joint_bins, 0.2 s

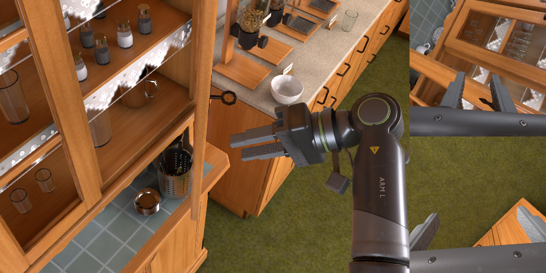R joints 48 11 67 13 -114 8, 641 -234 959, 0 0 -100, 0 100 0, 110. L joints 31 144 102 88 -98 -9, 312 559 1552, 26 83 -49, 0 51 86, 36. Torso joints 777. Camera -98 720 2092, 62 -14 -77, -16 -99 5

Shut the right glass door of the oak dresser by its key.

128 128 128 128 128 128 255 124 129 138 101 136 131 82 128
